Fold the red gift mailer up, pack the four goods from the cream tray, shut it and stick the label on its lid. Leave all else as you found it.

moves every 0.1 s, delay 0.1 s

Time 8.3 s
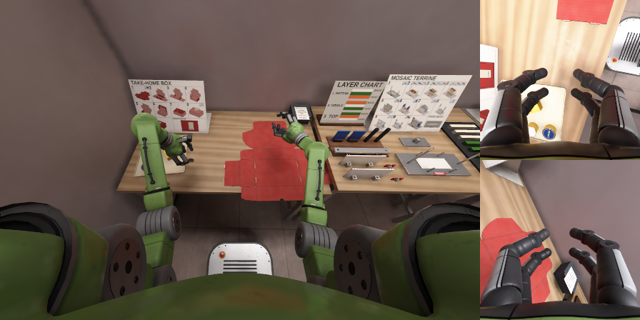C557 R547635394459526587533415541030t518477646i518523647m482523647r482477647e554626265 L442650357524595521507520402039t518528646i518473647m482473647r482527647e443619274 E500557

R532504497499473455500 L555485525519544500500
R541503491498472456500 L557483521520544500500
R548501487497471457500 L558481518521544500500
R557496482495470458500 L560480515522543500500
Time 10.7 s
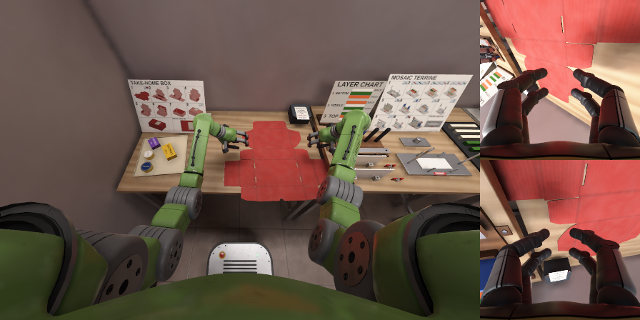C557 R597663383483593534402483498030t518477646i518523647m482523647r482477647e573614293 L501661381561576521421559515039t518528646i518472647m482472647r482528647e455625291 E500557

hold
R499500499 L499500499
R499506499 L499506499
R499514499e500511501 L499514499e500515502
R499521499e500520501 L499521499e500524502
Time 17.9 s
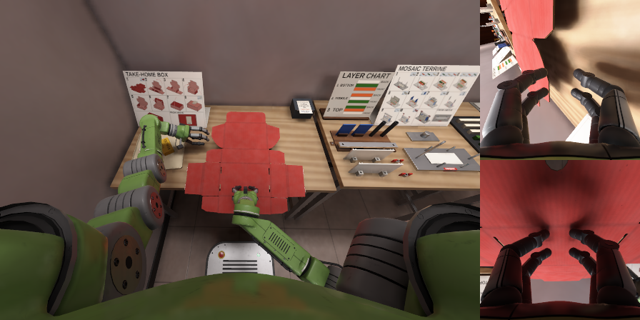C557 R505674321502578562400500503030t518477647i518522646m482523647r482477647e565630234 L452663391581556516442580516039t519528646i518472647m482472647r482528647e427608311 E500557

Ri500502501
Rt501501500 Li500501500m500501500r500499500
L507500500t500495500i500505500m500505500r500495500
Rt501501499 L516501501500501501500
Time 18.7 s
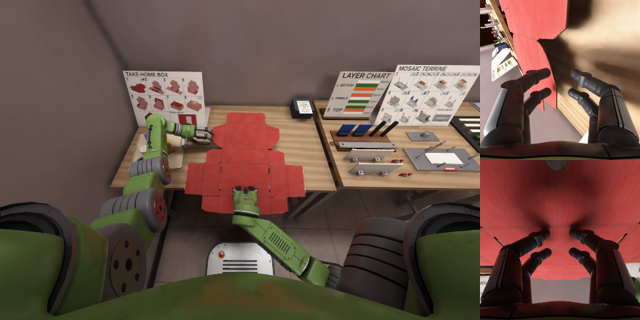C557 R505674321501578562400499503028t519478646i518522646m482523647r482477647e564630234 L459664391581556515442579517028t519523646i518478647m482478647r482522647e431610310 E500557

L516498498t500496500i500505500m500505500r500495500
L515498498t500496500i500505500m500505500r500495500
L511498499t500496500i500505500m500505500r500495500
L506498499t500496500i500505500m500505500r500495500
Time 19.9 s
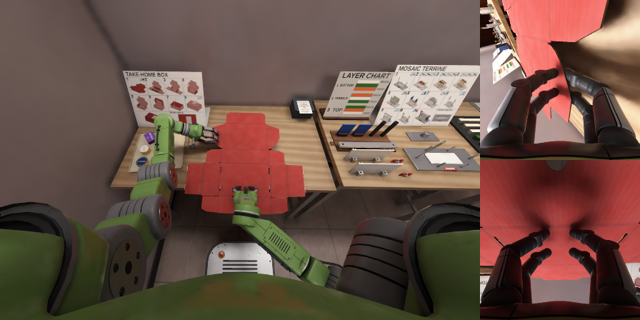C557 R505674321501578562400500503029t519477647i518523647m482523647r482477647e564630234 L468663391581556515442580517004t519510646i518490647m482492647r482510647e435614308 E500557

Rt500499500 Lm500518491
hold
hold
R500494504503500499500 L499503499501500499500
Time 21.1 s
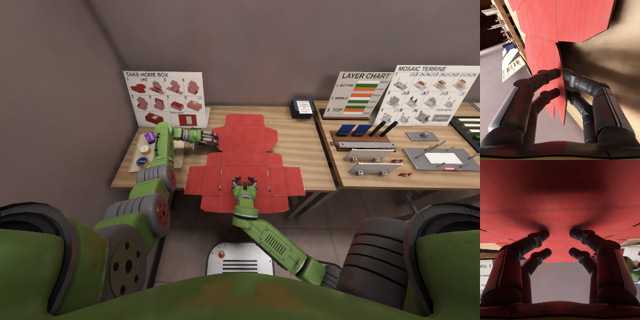C557 R505672332501563578400499502030t518476646i518522645m482523647r482477647e564633235 L467666390586547521449581528000t519508645i518494646m482494646r482508646e434618305 E500557

Rt501505499i500493499m500491497r500509497 L500475478526506495500
Rt501508498i500489498m500487496r500513496 L500476476525508495500i500516492
Ri500490498m500491497r500509497 L500477474524510496500
Ri500491499m500496499r500504499 L500480471523511498500
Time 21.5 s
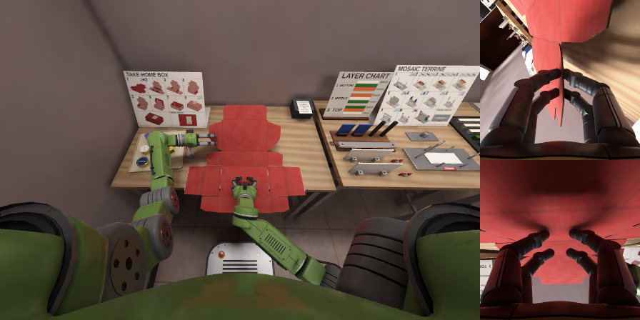C557 R505673332501563578400499502029t517477646i518521645m482516644r482484644e564633235 L467654382590530530457567561000t519509645i518495646m482494646r482507646e435628291 E500557

R504510499500500499500t501504500i500495500m500502501r500498501 L501484468523511500500
R504510499t501502500i500498501m500505502r500495502 L501488466523510501500i500514492r500482492
Rt501501500i500499501m500506502r500494502 L501491465522510502500
Rt501500500i500500501m500506501r500494501 L502495464521510504500
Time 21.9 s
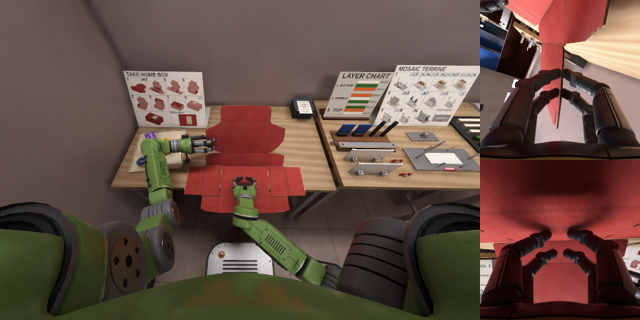C557 R505673332501562578400499502023t517480645i518519644m482513644r482487644e564633235 L467647369595519526468541586000t519510646i518496646m482493646r482507645e437633281 E500557

Rt501499500i500501501m500505501r500495501 L503499464521510506500
Rt501499501i500502502 L503504465521509507500
L503509465520508508500t500487494i500512493r500484493
Rt501499501m500502501r500498501 L504513466520507508500
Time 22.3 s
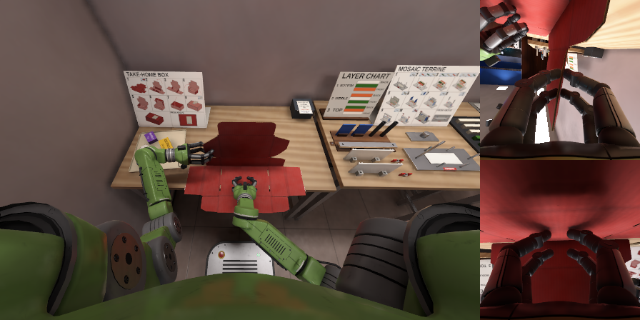C557 R505673333501562578400499502023t517479645i518519644m482519645r482481645e564633235 L467645354596518521477508597000t519510646i518496645m482493646r482506645e439637271 E500557

Ri500503502 L504516467521507508500m500519490r500486494
L504520469522507509500
L505524472522507509500i500513493m500520490r500487496
L505527474522506510500
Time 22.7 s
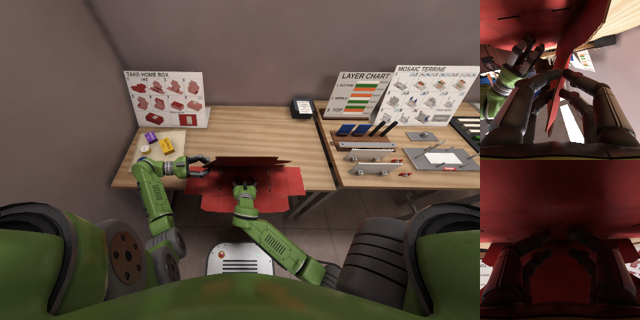C557 R505673333501562579400499502023t517480646i518518644m482521646r482479646e564633235 L467651339596522519487472595000t518510646i518496645m482491646r482505644e444640260 E500557

Rt501498501 L505527478520505509500
L505519487512503506500
hold
hold
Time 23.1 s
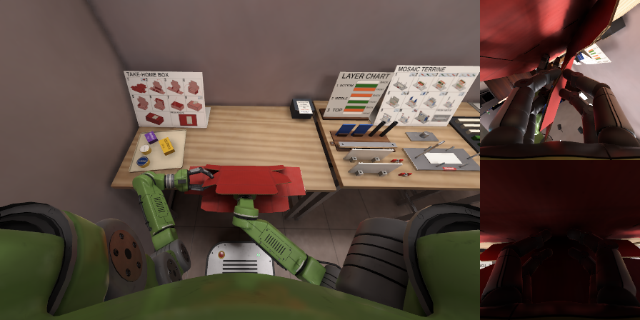C557 R505673333501562579400499502023t517479646i518518644m482521646r482479646e564633235 L467660331595525520497445583000t518511646i518495646m482491647r482506645e448642252 E500557

hold
hold
Rm500501500 L505501502496500502500t501486493m500522489r500488496
L504489513484498498500
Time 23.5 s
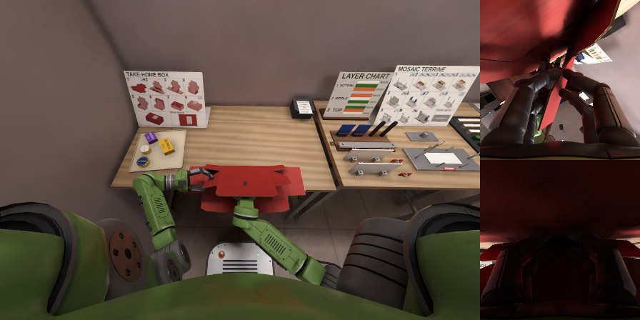C557 R505673333501562579400499502023t517479646i518518644m482521646r482479646e564633235 L467660330595525520497444583000t518511646i518495646m482490647r482506645e448642252 E500557

L504476526472495493500
L504473536468493492500
L503477541467492492500m499523488
L503483545468492491500
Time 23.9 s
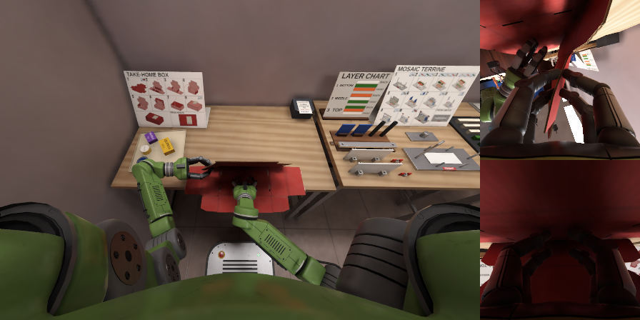C557 R505673333501562579400499502023t517480646i518518645m482522646r482479646e564633235 L467649342596522518487479597000t519510645i518495645m482492646r482506646e443640261 E500557

L503489546469491491500t500487494r499487494
L503496547469490492500
L502501544472490493500
L502502528483493496500r499485493
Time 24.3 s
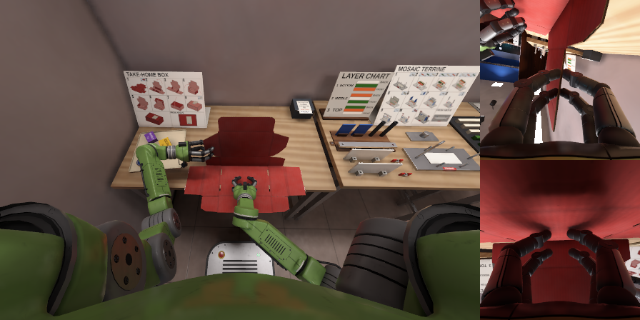C557 R505673333501562579400499502023t517480646i518519645m482522646r482479646e564633235 L467645361596519521475525594000t519509645i518495645m482493646r482507647e438635276 E500557

L503501511
L503500502i499512495r499484492
L503500500499499499500
hold
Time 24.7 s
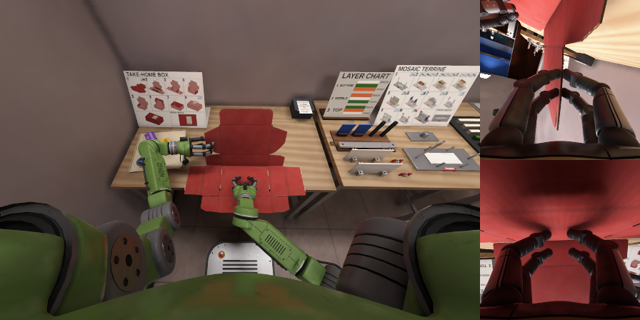C557 R505673333501562578400499502023t517480646i518519644m482522646r482479646e564633235 L467646366595520523472534590000t519509645i518495645m482493646r482507647e437633281 E500557

hold
L503501504498498498500t500491497i499509497m500516492r499487494
L503502507495498498500t500497499i500503499m500505498r500496498
L503502508494498498500t500501500i500499500m500499500r500501500
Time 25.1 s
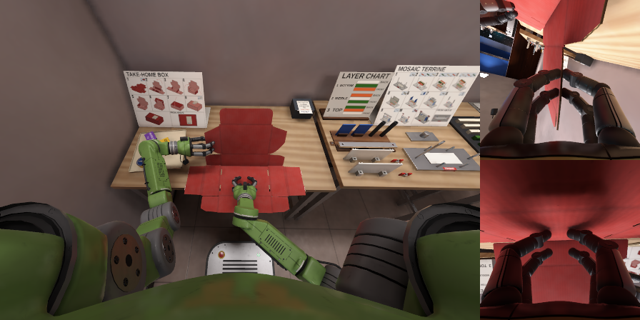C557 R505673333501562578400499502023t517480646i518519645m482522646r482479646e564633235 L467646367595520524471536589000t519509645i518495645m482493646r482507647e437633281 E500557

L502502508494497498500t500501500m500499500r500501500
L502503508495497499500t500501500i500498500m500498500r500502500
R504509500 L502503509495498499500t500502500i500498500m500498500r500502500
R504503500 L502502509494498499500t500506500i500492501m500493500r500507500
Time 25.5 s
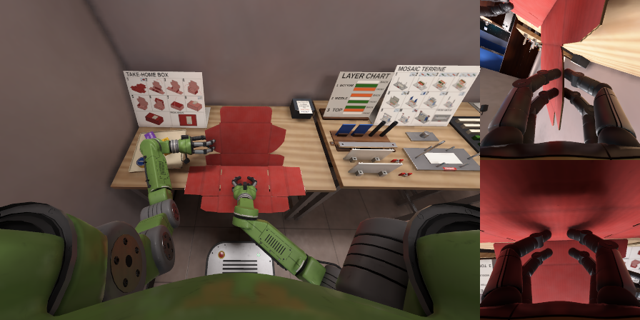C557 R505673333501562578400499502023t517480646i518519645m482522646r482479646e564633235 L467647370595520525469543584002t519511646i518494645m482491647r482509647e436632283 E500557

R503496500 L498501507494497500500t500514500i500486501m500486500r500514499
R502489500r500499500 L486498500t500512501i500486501m500488500
R501483499t500499500i500502501m500501500r500498500 L475494493499499500500t500506501
R501481498t500499500 L469492490t500500501
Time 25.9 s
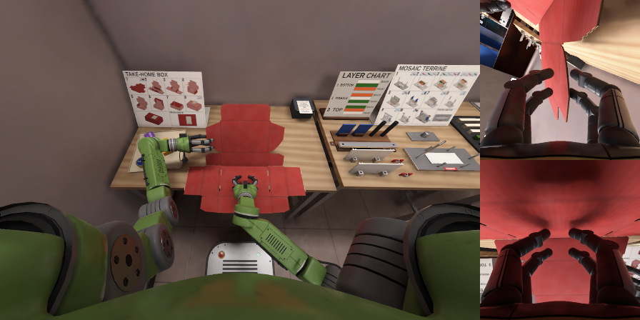C557 R505669332501563578400500502028t518478647i518522646m482522646r482479646e563632234 L463647371594521526467549581027t519524646i518481646m482479647r482521647e435631283 E500557

R500482498 L471492490i500497500r500501500
R500490499 L482495494
hold
hold
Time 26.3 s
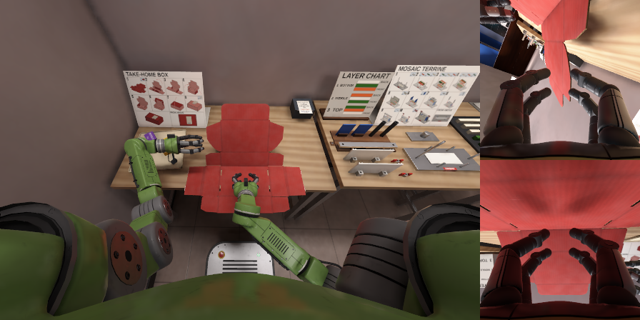C557 R505664332502563578400500502030t518477647i518523647m482523646r482477646e564631234 L453644368594521527466549580030t519523647i518477646m482477647r482523646e431630284 E500557

hold
hold
hold
B496500500
B484498500
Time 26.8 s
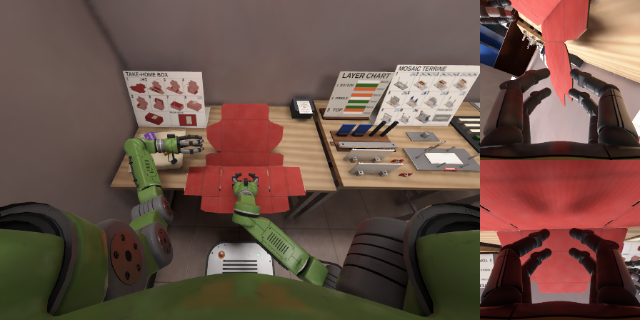C557 R505664332502563578400500502030t518477647i518523647m482523646r482477646e564631234 L453645368594521526467549580030t519523647i518477646m482477647r482523646e430630284 E500557

B469495499
B461493498
B464493498
B477495499
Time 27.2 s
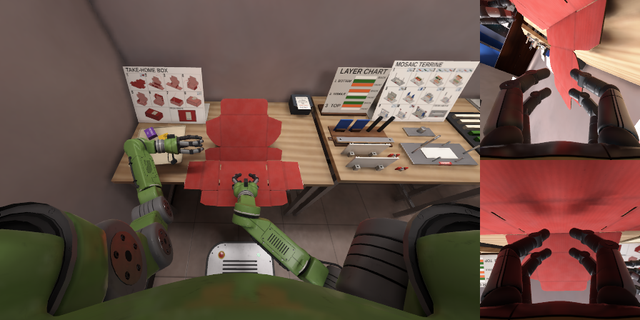C557 R506664330502563578400500502030t518477647i518523647m482523646r482477646e565631232 L453645367594521526467549580030t519523647i518477646m482477647r482523646e431630281 E500557

hold
hold
hold
hold
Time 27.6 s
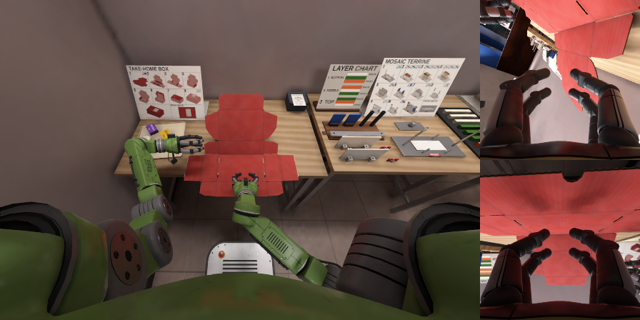C557 R505664333501563578400500502030t518477647i518523647m482523646r482477646e563632236 L453644370594521526466549580030t519523647i518477646m482477647r482523646e430630286 E500557

hold
hold
hold
hold
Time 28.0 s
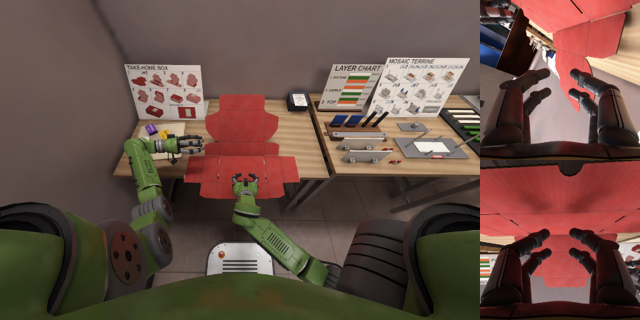C557 R505664332502563578400500502030t518477647i518523647m482523646r482477646e564631234 L453644368594521526467549581030t519523647i518477646m482477647r482523646e430630284 E500557

hold
hold
R504501517487500500500 L514506479506502514500
R507501534475500500500 L528512458513504529500
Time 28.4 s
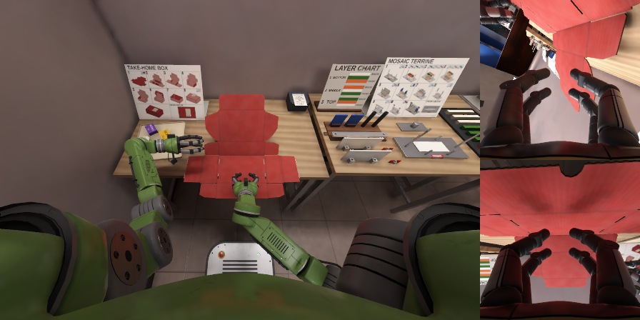C557 R505664332502563578400500502030t518477647i518523647m482523646r482477646e564631234 L453645368594521526467549580030t519523647i518477646m482477647r482523646e430630283 E500557

R509499540470500501500 L534515450515505534500
R509499541469499501500 L533516452515505534500
R508500543470499501500 L532517454514506534500
R507501543470499500500 L531517455514506533500
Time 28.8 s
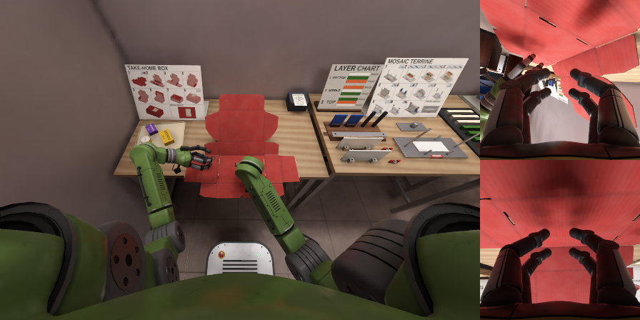C557 R509666349501589546400500502030t518477647i518523647m482523646r482477646e545628255 L465652350577557530456513589030t519523647i518477646m482477647r482523646e444638263 E500557

R507504540472499500500 L527517458514506532500
R507506535475500500500 L522518459513505532500
R505511521484500500500 L519518461513505532500
R502516507 L516519463514505532500
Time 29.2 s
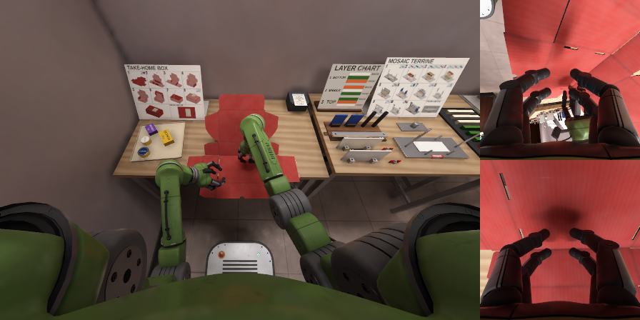C557 R512668364500600505400500500030t518477647i518523647m482523646r482477646e535614288 L476661331544581539467474591030t519523647i518477646m482477647r482523646e450640235 E500557

R500514498500500500500 L514519464513505530500
L514518467513505528500
R500501499 L512521475511504522500
L507526487507502513500
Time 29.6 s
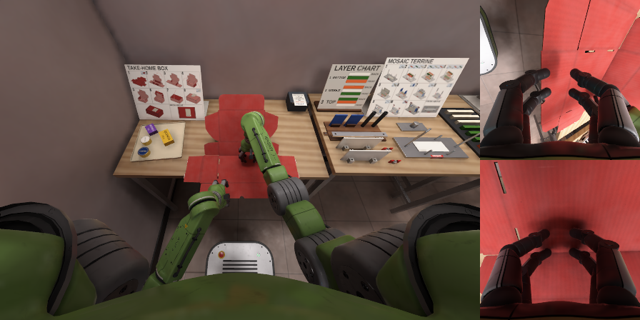C557 R512673367500600500400500500030t518477647i518523647m482523646r482477646e534613293 L482669317509584554492447584030t519523647i518477646m482477647r482523647e433637223 E500557

L502524495
L501513498
R500499498
hold
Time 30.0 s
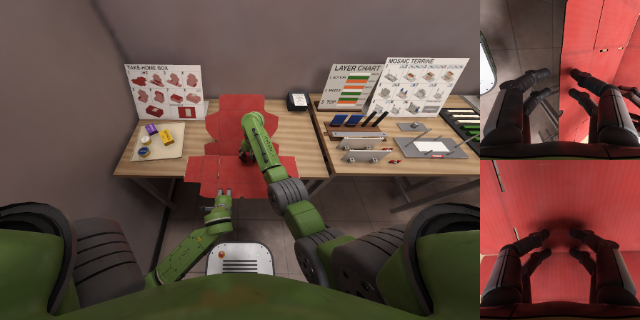C557 R512674366500600500400500500030t518477647i518523647m482523646r482477646e535613292 L483678313500581559500441581030t519523647i518477646m482477647r482523647e426637225 E500557

hold
hold
hold
L501500500
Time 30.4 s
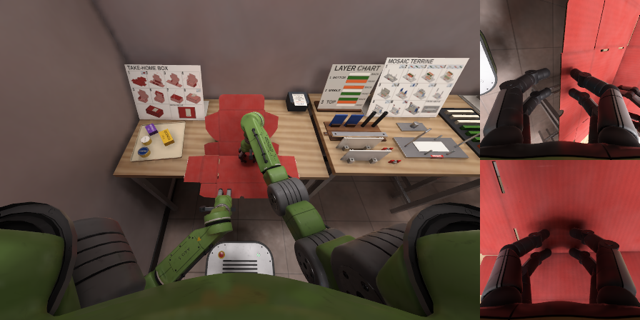C557 R512673367500600500400500500030t518477647i518523647m482523646r482477646e535613293 L483678313501581559500441581030t519523647i518477646m482477647r482523647e426637225 E500557

hold
L501500499
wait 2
R500507499 L500499509501500501500
R500513498 L501497518503500501500
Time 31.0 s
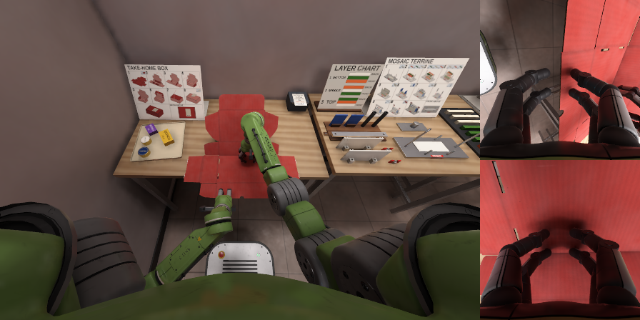C557 R512673366500600500400500500030t518477647i518523647m482523646r482477646e535613293 L483678313501581559500441581030t519523647i518477646m482477647r482523647e427637225 E500557

R501509498 L501491517504500500500
R501507498 L500484513504500500500
L501475510503500500500
L501468508502500500500
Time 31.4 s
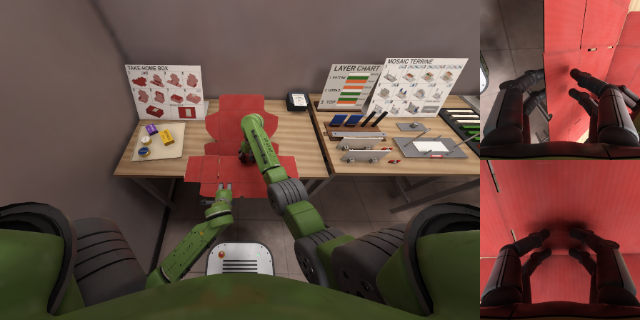C557 R512675367500600501400500500029t518477646i518522646m482522646r482477646e535614294 L483675321500578562500438578031t519523647i518476646m482476647r482523647e431638227 E500557

Ri500502501 L501468513i500503500
L501472522i500505500m500504499
Rt500500501 L501478530i500507500m500506499
R502512496i500502502 L502484535499499500500i500509499m500508498
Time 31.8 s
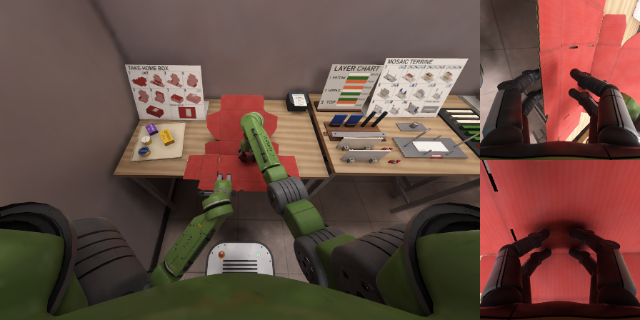C557 R512674368500600500400500500029t518477646i518522645m482523646r482477646e535613295 L483663327500577564501436577035t519523647i518471647m482471648r482523646e437639231 E500557

L502492537497499500500i500510498m500510498
Ri500502502 L502499537496500500500i500510498m500510498
L502506535495500500500i500510498m500510498
L501510531495500500500i500507498m500510498
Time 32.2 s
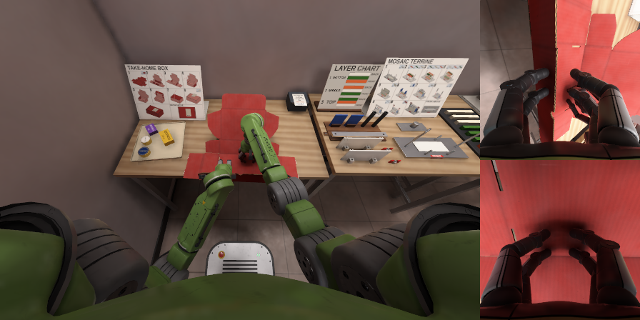C557 R512675367500600500400500501028t518478646i518523646m482523646r482477646e535614294 L483660341500580560500440580031t519523647i518476647m482474647r482523647e448641243 E500557

L501508519i500505498
Rt501498501 L500504507i500499500m500509498
Rt501497501i500503502 Li500496501
L501501500500499500500i500495501m500506499
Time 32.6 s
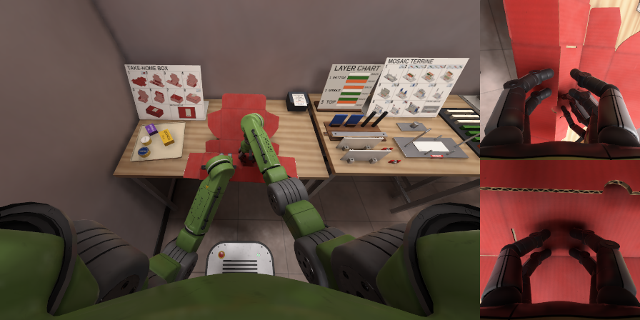C557 R512675367500600501400500501028t518478646i518523646m482523646r482477646e534614293 L484663349500583556501444583024t519523647i518483645m482479646r482523647e452641251 E500557

L501501500i500496501m500504499
Rt500497501 L501499498m500502500
L500493483497500500500m500501500
L499486468493500500500m500500501e497499492
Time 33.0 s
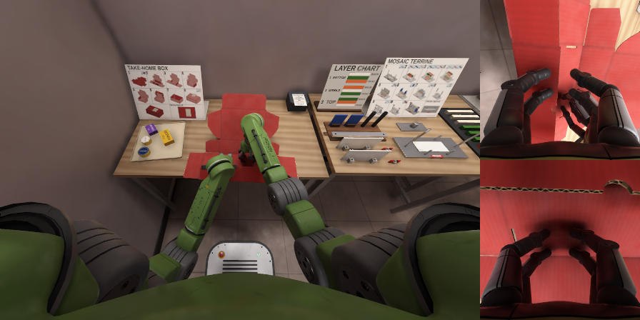C557 R512675367500600501400500501029t519478647i518522646m482523646r482477646e535614293 L484662349500583556500444583029t519523647i518478647m482481645r482523646e452641251 E500557

Rt500496501 L495481463486500500500m500497501e501497503
L491480468480498499500m500497501
Ri500504502 L484480484478488494500m500497500
L477482500478478490500m500497500
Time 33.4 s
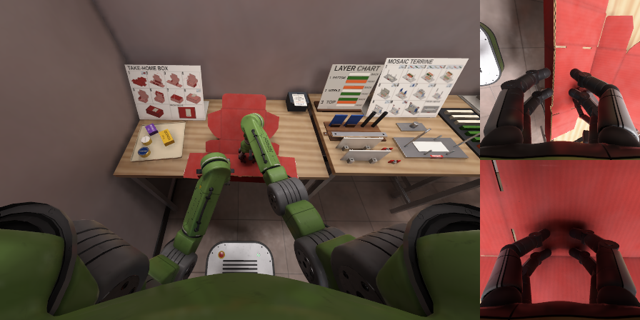C557 R512676367500600500400500501029t519478647i518522646m482523646r482477646e535614294 L481655335501592539499461592030t519523647i518477647m482480646r482523647e453639252 E500557

L473487509480470486500
L471492512483464485500
L471496512485461485500
Rt499496501i500505502 L472498511485460485500
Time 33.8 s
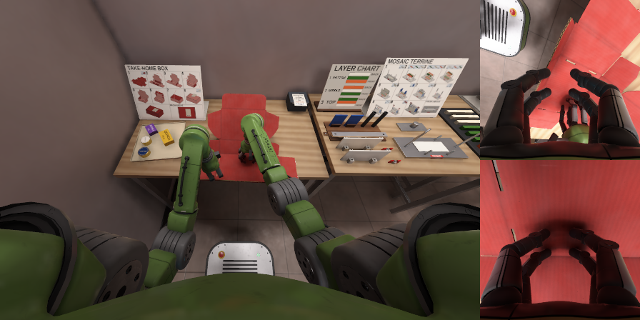C557 R512675367500600500400500501029t519478647i518522646m482523646r482477646e535614293 L470650336510599513454493589030t519523647i518477647m482478646r482523647e453625262 E500557

Rr500500501 L474500508484461486500
L475503504484461487500
Rt500496501 L477505501483461488500
L478506499483462488500
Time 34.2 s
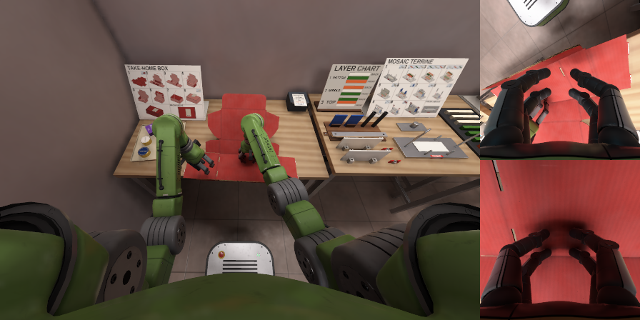C557 R512675367500600500400500501030t518477647i518523646m482523646r482477647e535614293 L459650340528596500414525545030t519523647i518477647m482477646r482523647e448614267 E500557

Ri500505502 L479507498482462488500
L479509496481462488500
L481511494480463488500e489498501
L485513492479465487500e489503500
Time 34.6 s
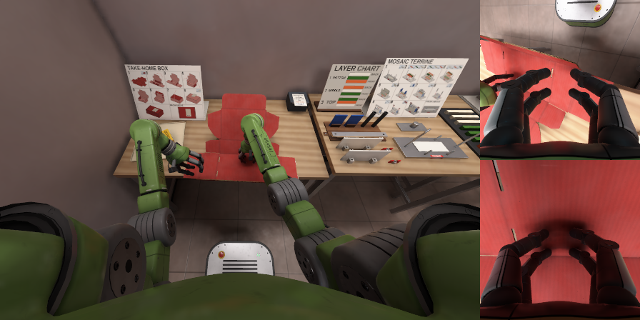C557 R512675367500600501400500501031t518476647i518523647m482523646r482477647e535614293 L450653339547588496413546482030t519523647i518477647m482477646r482523647e443608269 E500557

Rt500498501 L490516488477466485500
L494518485475468484500
L497521482473470482500
Rt500499501i500506502 L499522481474472481500
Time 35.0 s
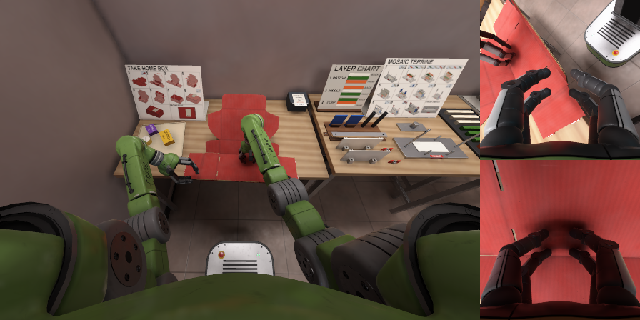C557 R512676367500600501400500501031t518476647i518523647m482523646r482477647e535614293 L445660334568573497448545427030t519523647i518477647m482477646r482523647e439609268 E500557

Rr500499500 L500515487483482487500
L501505495493493495500
hold
Rt501499500
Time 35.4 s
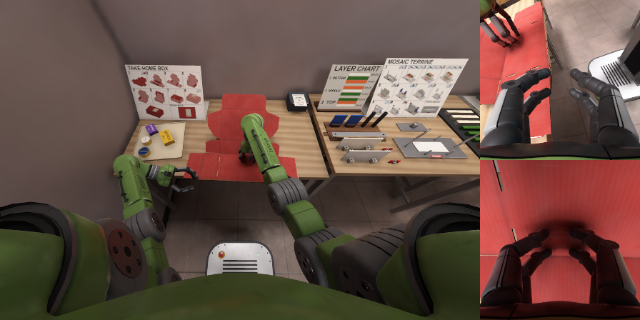C557 R512676367500600500400500501031t518476647i518523647m482523646r482477647e535614293 L445666329581558500479530407030t519523647i518477647m482477646r482523647e436609267 E500557

hold
hold
hold
L501500501500501501500
Rt499500500 L503500509501504501500e495497512
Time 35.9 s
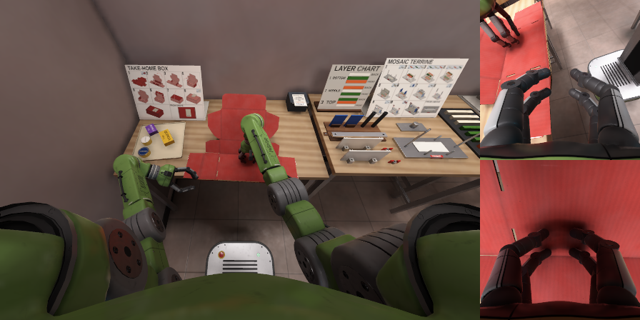C557 R512676367500600500400500500031t519476647i518523647m482523646r482477647e535614293 L445666329581558500479530407030t519523647i518477647m482477646r482523647e436609267 E500557

L506501516502507500500e494498519
L514503513502505500500e500504511
Re500505498 L522505506e508508499
Re500502498 L524503506499498500500e509507498
